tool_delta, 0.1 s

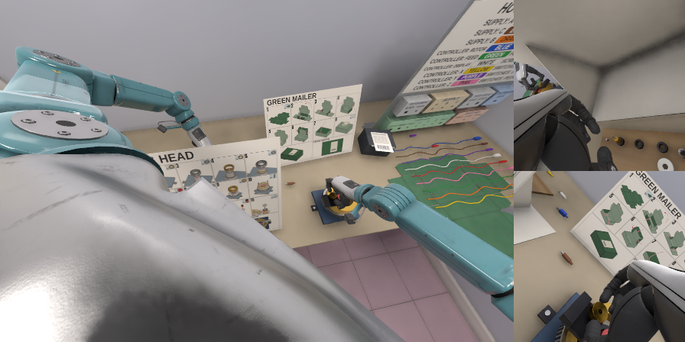R 272 574 244, 1 100 0, -28 0 96, 16, tips 17 25 106, 18 69 107, 6 43 74. L -201 568 415, 0 100 0, -75 0 66, 11, tips 17 -28 107, 18 -66 107, 6 -44 74. Base. Head 39 58. Camera 674, 0 85 53, 100 0 0

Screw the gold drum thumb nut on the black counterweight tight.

R498502499499501464493t501505500i500496500m500500500 L500500500500500500501t500500500i500500500m499500500 B500500500
